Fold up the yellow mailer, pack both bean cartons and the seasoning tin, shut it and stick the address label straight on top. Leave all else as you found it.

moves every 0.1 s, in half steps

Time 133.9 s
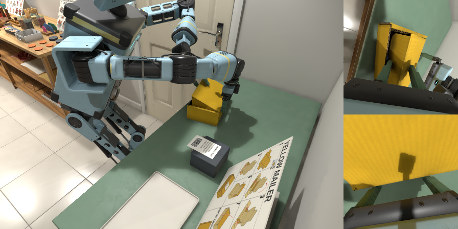C539 R570661475500600500540500592110e511588428 L544649497556579475572438468045e521574581

L478508513517498534517
L477512510516500536500
L480520507513500533500
L483526504512500530500
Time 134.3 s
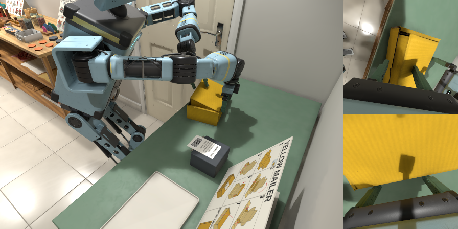C539 R570661475500600500539500592110e511588428 L540651499535592485585461463063e521572579

L489528502512500526500
L490536503509502516500
L492548503505502510500e506518483
L492550503e506518490
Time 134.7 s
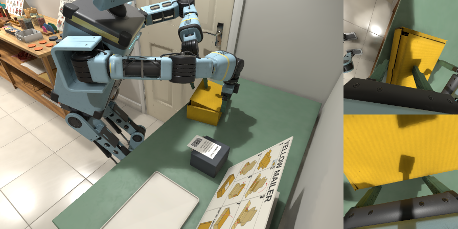C539 R569660476501600500539500592110e511588428 L539652499529595487587469462064e521571577

Le507522488
hold
hold
R500470460499484502470 L493510502
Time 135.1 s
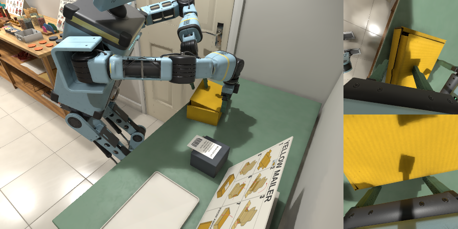C539 R569660475501600500539500592110e512588428 L539652499530594486587467463064e521571577

R495440419500464500500 L498474506507502515516
R479430402501448498500 L512458526503502510500
R460446414499436497500 L524456550495502502500
R457468439498428495500 L531472570491502501500
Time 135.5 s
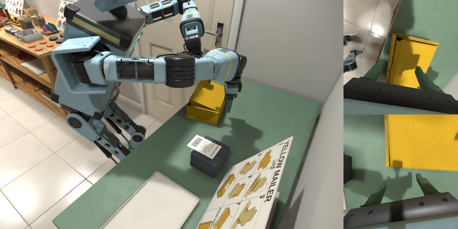C539 R565648457502600500504500600080e507578408 L542645504526596486588471461080e518568584

R460486459495424492500 L537484578489504500500
R460498470493424491500 L537490576488504498500
R458500471493424491500e471486446 L533490570489502496500e458510576
R456500470495424490500e466486444 L520494544e474504541
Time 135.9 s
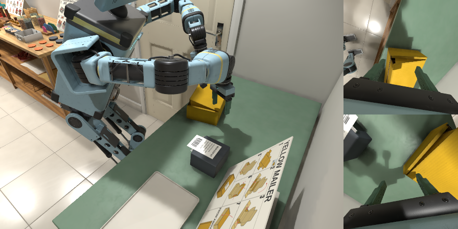C539 R556647450511599498449507586080e501575394 L549642521527594478586466462080e509570603

R454500470495424490500 L505498515498500499500e491500514
R456500470494426489500
R459504474495430490500
R476500484498456495500
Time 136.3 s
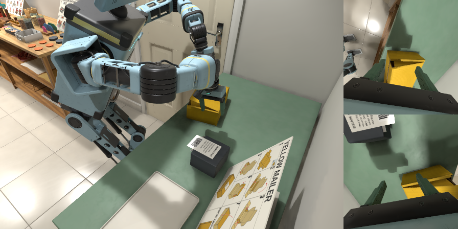C539 R546647443520598502412516545080e492574381 L550642523527593477586466462080e508570605

R491500495498486499500
hold
hold
R500502500500500500500
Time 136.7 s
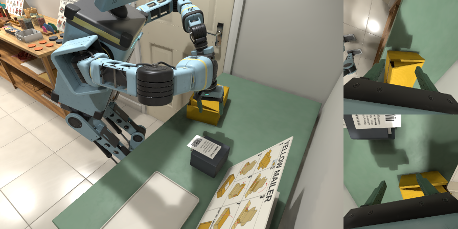C539 R545647443520598503410517539080e491574380 L550642523527593477586466462080e508570605

hold
R497502501499500497500 L504504500498500499500
R484510513498498482500 L520524499490502494500
R468520528496496466500 L537544499483504487500
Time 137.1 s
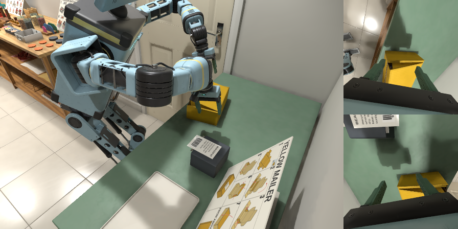C539 R543648445529596502411526538080e491574379 L553645523530591472585461463080e508572606

R460526536495494457500e503506503 L543554499480504484500e498526510
R464530538495494457500 L540554496480504484500
R475540533498494471500 L536556490486502491500e506554500
R487554527499496485500 L531562486e517554483
